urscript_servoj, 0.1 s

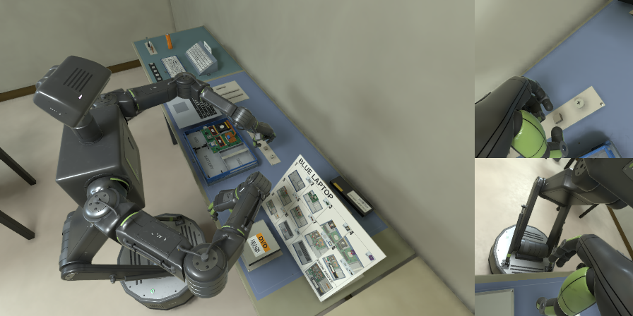R joints 98 52 -107 102 128 -90 -110, 353 -223 896, 0 0 -100, -91 41 0, 56, tips 15 11 124, 24 82 126, 6 83 125, -10 40 66, -22 39 60. L joints 85 21 -93 79 -128 72 -106, 617 74 874, -2 0 -100, -99 -14 2, 15, tips 17 -26 106, 17 -67 107, 6 -43 74, -10 -41 66, -22 -39 60. Torso joints 367. Base. Camera 275 -644 1737, 18 61 -77, 95 -31 -2
servoj([1.7162, 0.9019, -1.8734, 1.7846, 2.2353, -1.5776, -1.9166]) # right
rq_move(106) # right
set_thumb([0.015, 0.011, 0.124]) # right
set_index([0.024, 0.082, 0.126]) # right
set_middle([0.006, 0.083, 0.125]) # right
set_ring([-0.010, 0.040, 0.066]) # right
set_little([-0.022, 0.039, 0.060]) # right
servoj([1.4881, 0.3613, -1.6154, 1.3777, -2.2359, 1.2652, -1.8586]) # left
rq_move(215) # left
set_thumb([0.017, -0.026, 0.106]) # left
set_index([0.017, -0.067, 0.107]) # left
set_middle([0.006, -0.043, 0.074]) # left
set_ring([-0.010, -0.041, 0.066]) # left
set_little([-0.022, -0.039, 0.060]) # left
set_torso([0.367])
set_base([0.000, 0.000, 0.0000])

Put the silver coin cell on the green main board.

servoj([1.7162, 0.9025, -1.8733, 1.7856, 2.2358, -1.5771, -1.9165]) # right
rq_move(105) # right
set_index([0.024, 0.083, 0.126]) # right
set_middle([0.006, 0.083, 0.126]) # right
set_ring([-0.010, 0.040, 0.065]) # right
servoj([1.4616, 0.2340, -1.6191, 1.1428, -2.2338, 1.1812, -1.9322]) # left
rq_move(216) # left
set_thumb([0.017, -0.025, 0.106]) # left
set_middle([0.006, -0.044, 0.075]) # left
set_little([-0.021, -0.039, 0.060]) # left
